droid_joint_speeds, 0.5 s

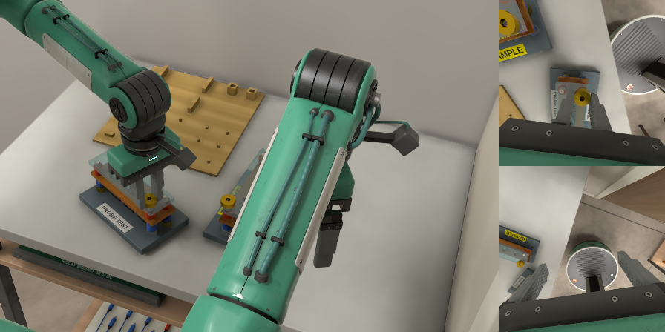R joints 49 5 -50 89 43 -115 58, 578 11 301, 0 0 -100, 0 -100 0, 110. L joints 13 52 -51 120 41 -85 -5, 373 268 107, 0 0 -100, -86 -52 0, 24. Torso joints 856. Base. Camera 384 -531 917, 14 72 -68, 99 -15 5

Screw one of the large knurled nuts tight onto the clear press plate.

[0.00, 0.00, 0.00, 0.00, 0.00, 0.00, 0.00, 0.00, 0.36, 0.13, -0.46, 0.00, 0.11, 0.18, -2.01, 0.84, 0.000, 0.000, 0.000, 0.000]
